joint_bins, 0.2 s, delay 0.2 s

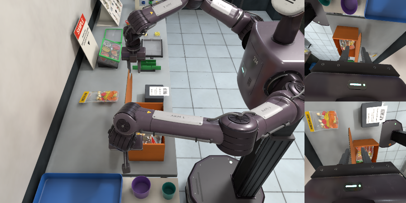R joints 117 19 -127 66 -75 34 44, 609 -192 312, 0 0 -100, -100 0 0, 36. L joints 106 39 -113 60 -73 43 25, 612 248 299, -1 -47 -88, 100 -1 -1, 36. Torso joints 819. Base. Camera 541 783 1078, -2 -70 -71, -100 1 2

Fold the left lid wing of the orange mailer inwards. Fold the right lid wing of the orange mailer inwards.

127 125 126 122 128 131 125 82 127 123 125 121 128 132 126 84 128 128 128 128
